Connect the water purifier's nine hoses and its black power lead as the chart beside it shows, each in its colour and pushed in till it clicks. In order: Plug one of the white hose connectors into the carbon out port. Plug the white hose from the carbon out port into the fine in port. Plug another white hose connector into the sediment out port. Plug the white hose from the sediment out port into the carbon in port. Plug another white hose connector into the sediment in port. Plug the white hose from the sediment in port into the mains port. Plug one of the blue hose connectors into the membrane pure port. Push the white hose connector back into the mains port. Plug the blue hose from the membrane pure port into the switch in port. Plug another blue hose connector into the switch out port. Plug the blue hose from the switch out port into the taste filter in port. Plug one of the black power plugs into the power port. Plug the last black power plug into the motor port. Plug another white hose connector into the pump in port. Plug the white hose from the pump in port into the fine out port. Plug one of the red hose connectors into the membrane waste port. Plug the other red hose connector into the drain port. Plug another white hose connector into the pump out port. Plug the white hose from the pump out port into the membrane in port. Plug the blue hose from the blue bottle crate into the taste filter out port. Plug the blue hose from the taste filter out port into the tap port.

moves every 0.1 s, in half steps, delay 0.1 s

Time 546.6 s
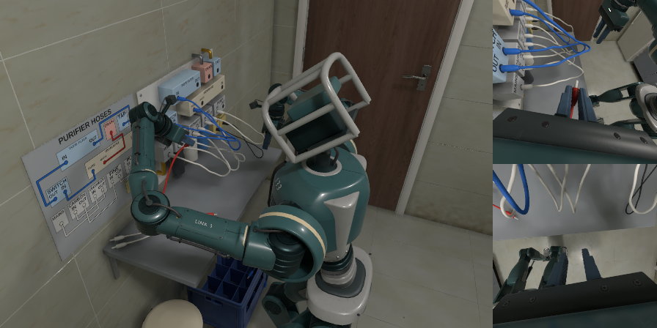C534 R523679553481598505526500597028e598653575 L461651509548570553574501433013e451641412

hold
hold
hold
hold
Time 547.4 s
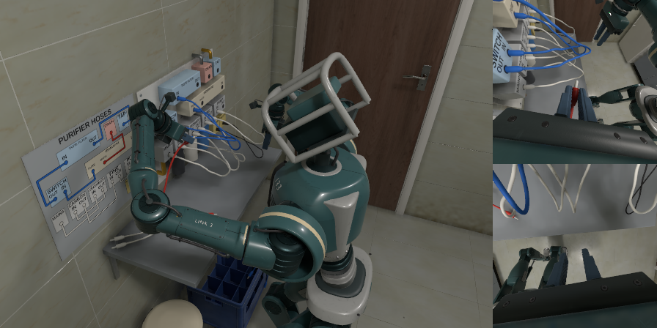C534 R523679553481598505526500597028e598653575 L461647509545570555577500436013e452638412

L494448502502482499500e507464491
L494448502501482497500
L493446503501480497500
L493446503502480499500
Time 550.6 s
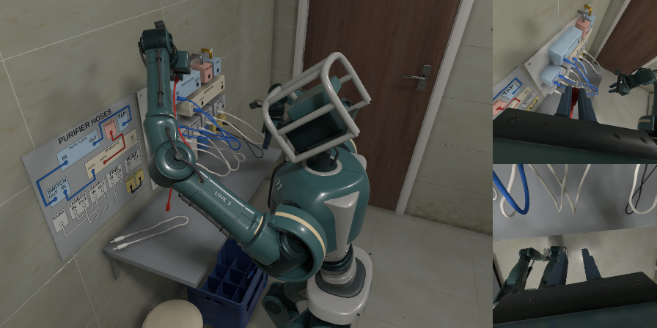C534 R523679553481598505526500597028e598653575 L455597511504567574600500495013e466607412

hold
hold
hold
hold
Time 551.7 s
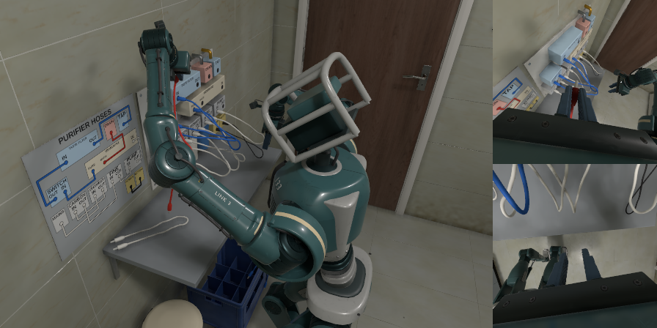C534 R523679553481598505526500597028e598653575 L455597511504567574600500495013e466607412

B489511500
B482519501
B477526501
L500498496500498500500 B473530501
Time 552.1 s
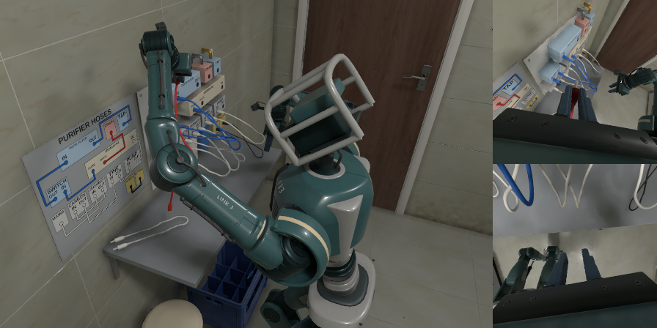C534 R525680548481598505526500597028e600653569 L457597506504567574600500495013e468607407

B470532501
B470533501
B472531501
B475527501
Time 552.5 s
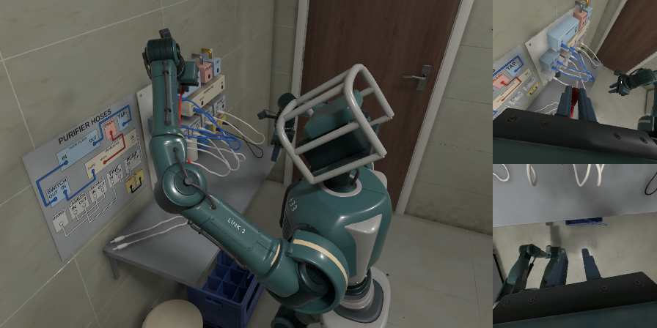C534 R531679530481598505525500597028e606653552 L463597487503567574600500496013e474607389

B480521501
B486515500
B494507500
hold
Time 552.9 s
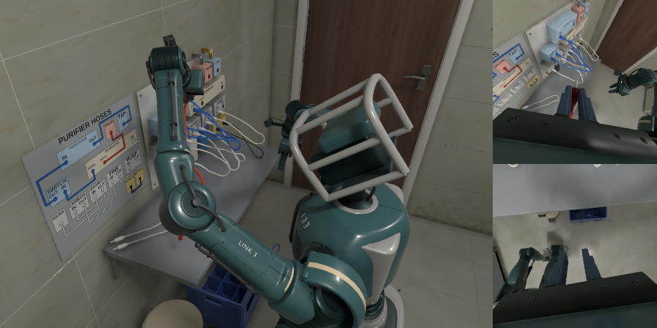C534 R535679517481598505525500597028e610653540 L468597474503567574600500496013e479607377

hold
hold
hold
hold
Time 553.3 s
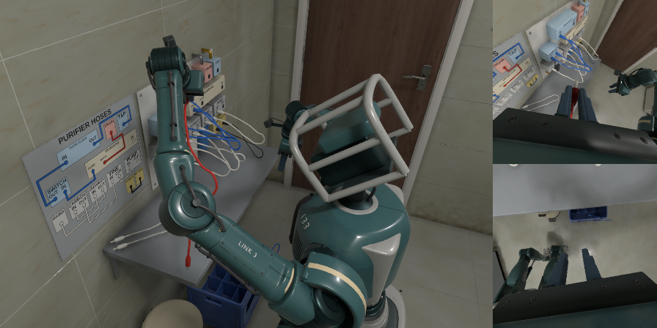C534 R535679517481598505525500597028e610653540 L467597475503567574600500496013e479607376

L500500500
hold
hold
hold
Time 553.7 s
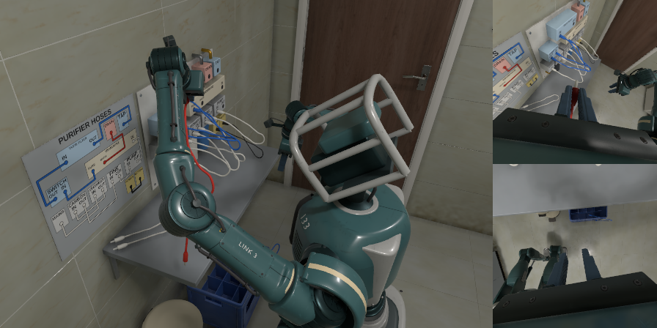C534 R535679517481598505525500597028e610653540 L467597474503567574600500496013e479607376

hold
hold
hold
hold
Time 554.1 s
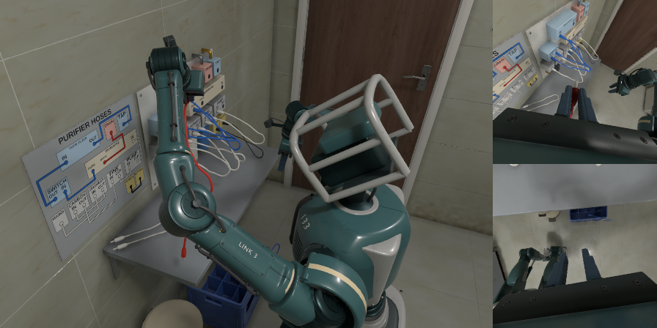C534 R535679517481598505525500597028e610653540 L467597474503567574600500496013e479607376

hold
hold
hold
hold
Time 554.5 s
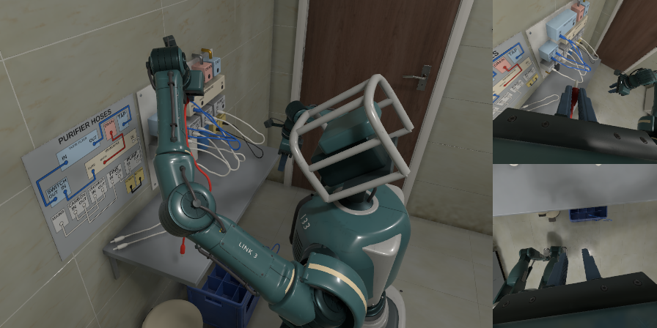C534 R535679517481598505525500597028e610653540 L467597474503567574600500496013e479607376

hold
hold
R494500496499506498500
R490498491499512494500
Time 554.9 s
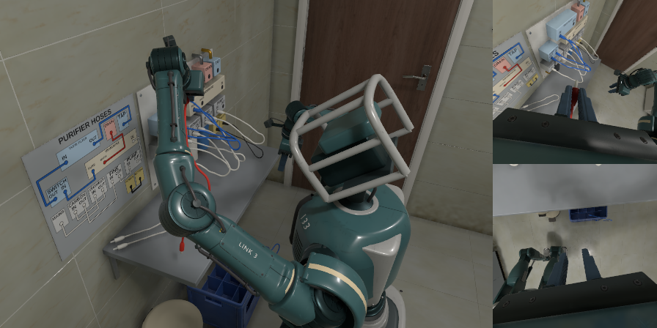C534 R535679517481598505526500597028e610652540 L467597474503567574600500496013e479607376

R483498486498520490500
R478498483497526488500
R474496480495530487500
R473496477493532488500
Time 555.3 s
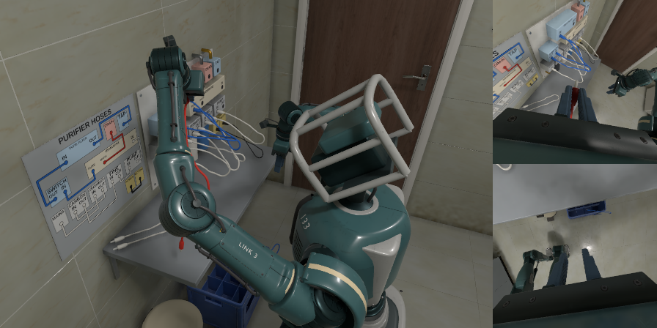C534 R531679514490599505541499591028e601642542 L467597474503567574600500496013e479607376

R472496475492532486500
R471496473492532486500
R469496474490534487500
R469496474489534489500e453462492
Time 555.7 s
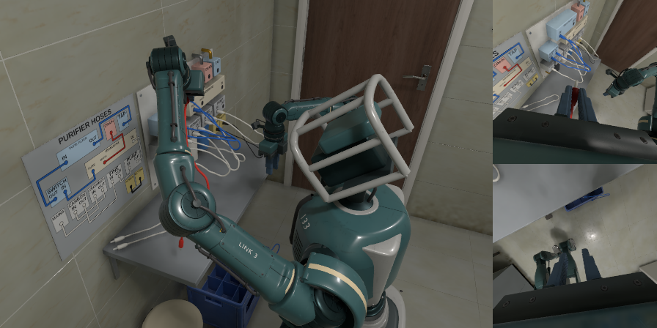C534 R526678509500600501559500581028e592634542 L467597474503567574600500496013e479607376

R469498474489534489500
R469498472489534489500
R469500472487534490500
R469500472486532493500
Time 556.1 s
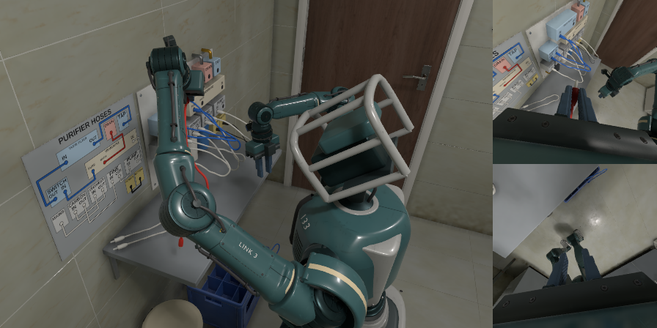C534 R518678502509599490579499561028e580627540 L467597474503567574600500496013e479607376

R467502473486532493500
R466504471486534493500
R466506471484534494500
R466508471485534495500e478494494
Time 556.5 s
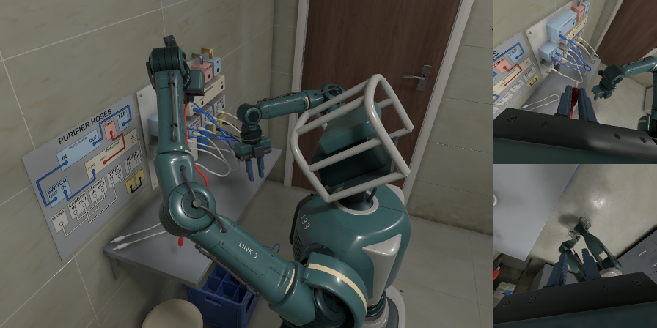C534 R511678496510597476592500539028e574625539 L467597474503567574600500496013e479607376

R466510471485534495500e481494495
R464510472484534498500
R464512472484532498500
R464512472484532498500
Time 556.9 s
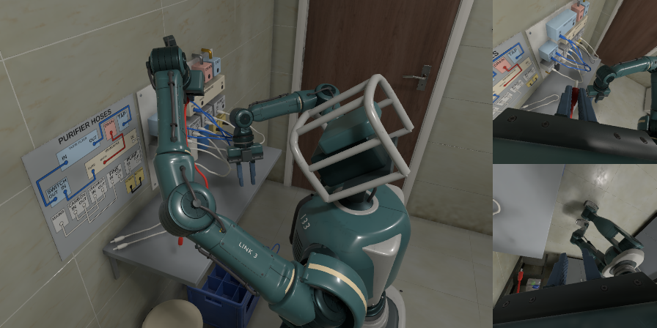C534 R504680490506593463599500515028e569625538 L467597474503567574600500496013e479607376

R464514472483534501500
R462516473484534503500
R462518473484534503500e492522506
R461520471484534503500e492526508
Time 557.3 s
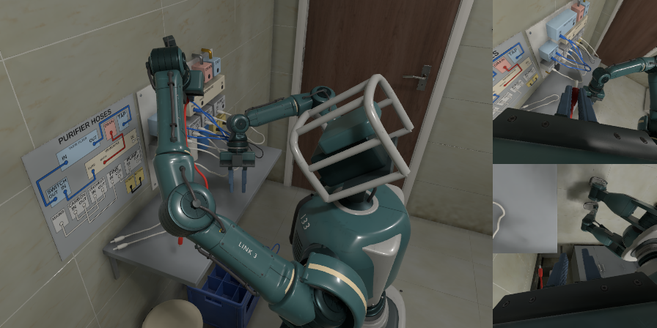C534 R496683484495587451600500490028e567628538 L467597474503567574600500496013e479607376

R462522473484534504500
R461522475485534506500
R461522475485534506500
R461522475483534507500
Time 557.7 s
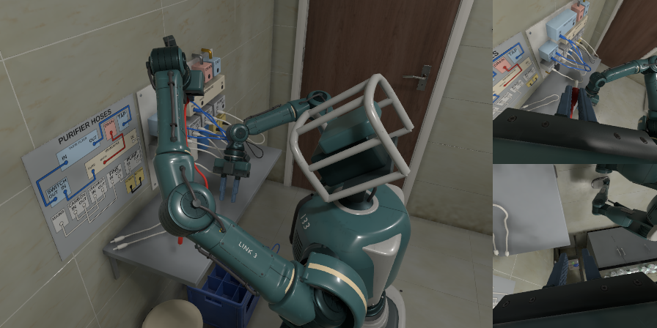C534 R487688478480581444594500466028e565632539 L467597474503567574600500496013e479607376

R461522475484534509500
R460522478487534510500
R463520479489530509500e484494494
R466518482491526508500
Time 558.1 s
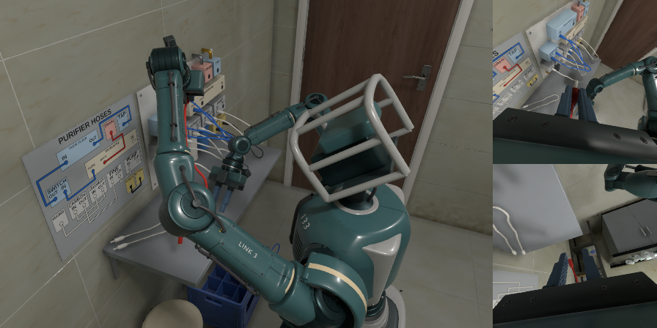C534 R480692474463573443584500446028e564634539 L467597474503567574600500496013e479607376

R475512487492520508500
R485508491495514504500
R492506497497510503500
R495502498
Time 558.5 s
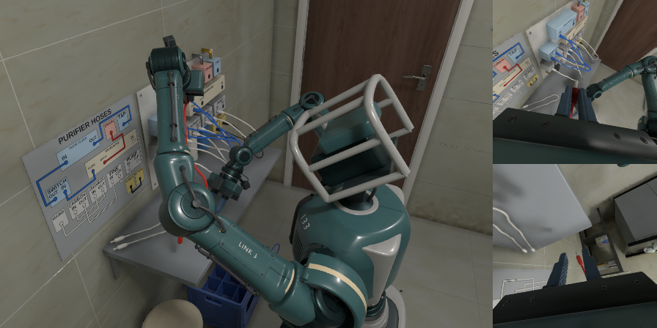C534 R474695470451568445575500433028e561631538 L467597474503567574600500496013e479607376

hold
hold
hold
R494504496502498506500
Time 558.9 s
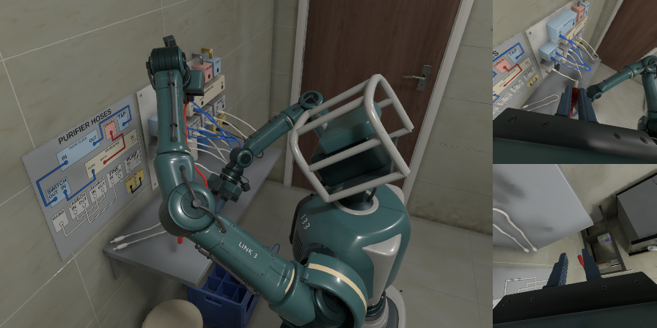C534 R474695470450567445574500432028e560631538 L467597474503567574600500496013e479607376

R490506491502496510500
R486510487503494516500
R482510484504492520500
R477512477505490522500
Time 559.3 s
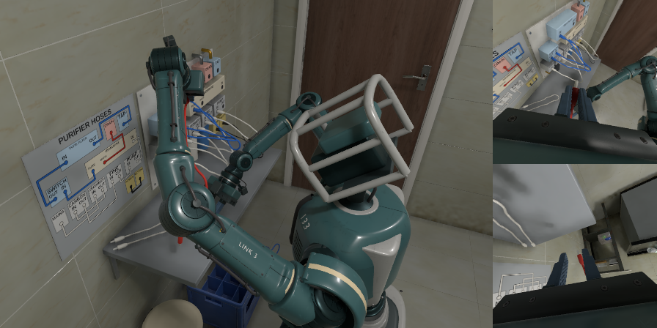C534 R471697468445562444576510436028e557632537 L467597474503567574600500496013e479607376

R473508472504490520500
R474506470502494514500
R478502474501498508500
R486500482
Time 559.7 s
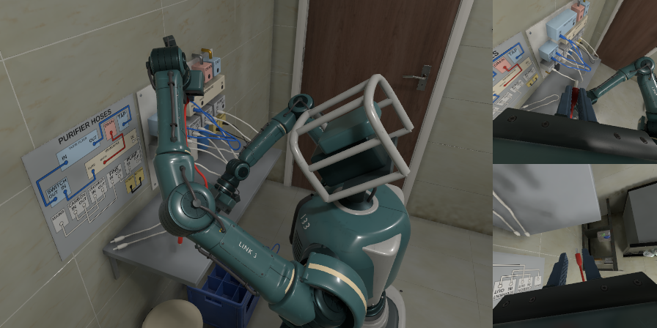C534 R466698462441557443577519440028e552632535 L467597474503567574600500496013e479607376

R492498491
hold
hold
hold
R491500489504500498500
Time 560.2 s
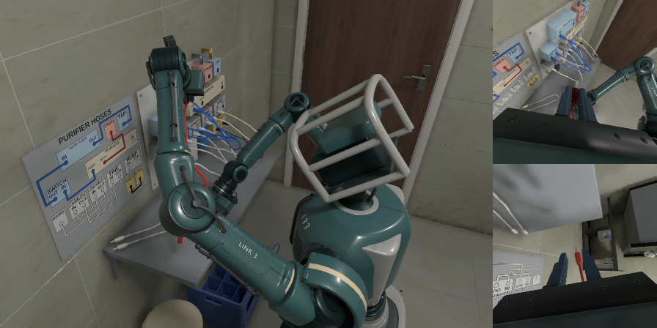C534 R465698460441557443577520440028e548630532 L467597474503567574600500496013e479607376

R482500477508500499500
R473500468508502499500
R473500466508502499500
R475500472508502499500
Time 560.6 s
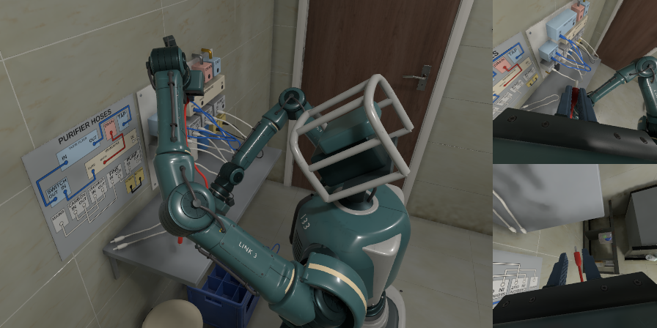C534 R461698455442560446577521440028e539619520 L467597474503567574600500496013e479607376

R482500479
R490500487
R493500494
R497500497
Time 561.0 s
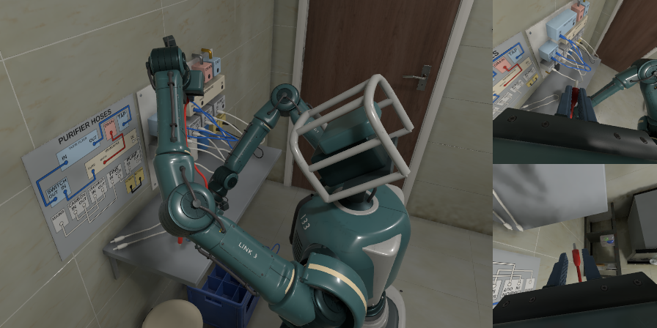C534 R457698450442562448577523441028e535615514 L467597474503567574600500496013e479607376

hold
hold
hold
R499500492
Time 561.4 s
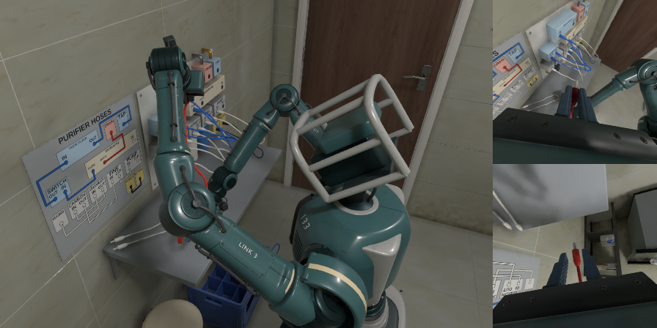C534 R457698450442562448577523441028e534615514 L467597474503567574600500496013e479607376

R493502483499500503500
R490502482
R493500488499500503500
R495498493
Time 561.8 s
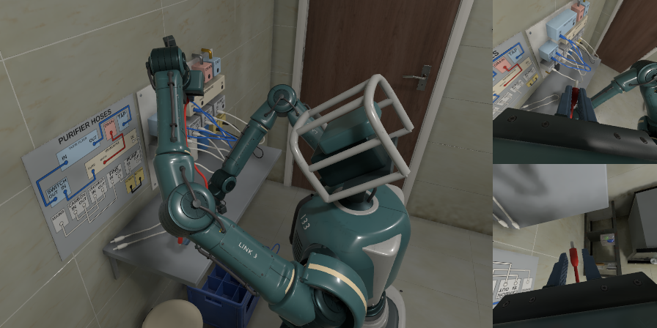C534 R456698447441561447577523441028e532614510 L467597474503567574600500496013e479607376

hold
hold
R500500500500500500472
hold
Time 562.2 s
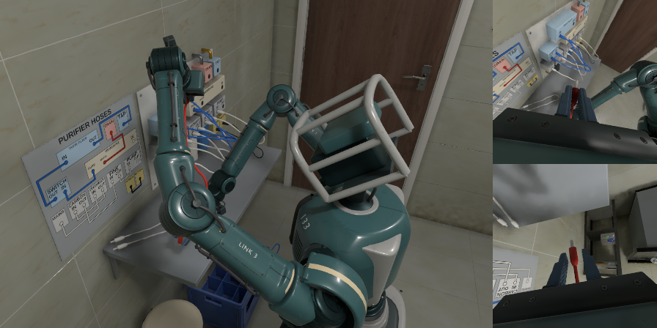C534 R455698447440561447577524440022e532613509 L467597474503567574600500496013e479607376

hold
hold
hold
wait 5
R504494498503494497500 L501506491497494499500
